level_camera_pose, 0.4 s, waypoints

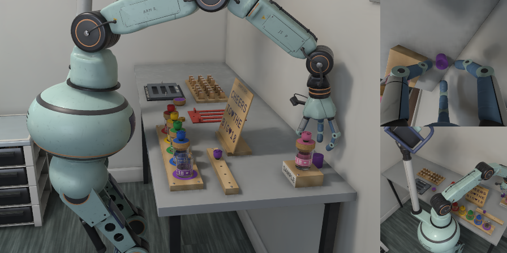R 386 517 1183, 11 99 2, 98 -11 16, 51, tips 0 -34 147, 30 17 146, -29 17 147. Base. Camera 594, 0 37 93, 100 -1 0
R597629546511599502598489516051t500500500i500500500m500500500 B500500500

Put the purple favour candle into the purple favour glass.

R597636545511599502598489516051i499501500
